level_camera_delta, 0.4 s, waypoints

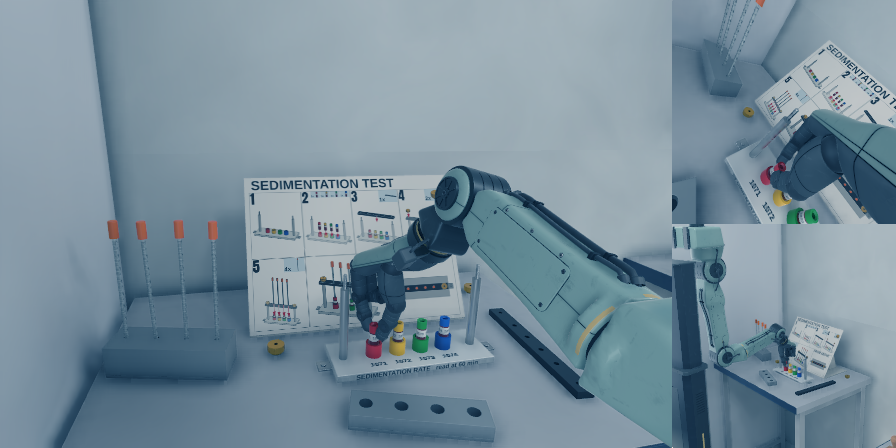R 66 331 599, -3 100 7, -62 -7 78, 3, tips 21 38 148, 22 67 150, 8 54 75, -13 51 67. Base. Camera 394, 0 27 96, 100 -2 0

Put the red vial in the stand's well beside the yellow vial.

R500500500500500500502t500498500i500502500m500500501r500500500 B500500500
